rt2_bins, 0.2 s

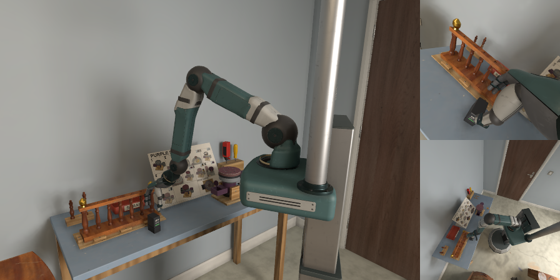R 583 -35 122, 7 18 -98, 93 -36 0, 64, tips 15 8 125, 21 86 125, 4 86 125. Base. Camera -46 893 684, 35 -91 -23, -93 -37 0

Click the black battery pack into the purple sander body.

0 128 128 127 128 128 129 86 128 128 128 128 128 128 128 128 128 128 128 128
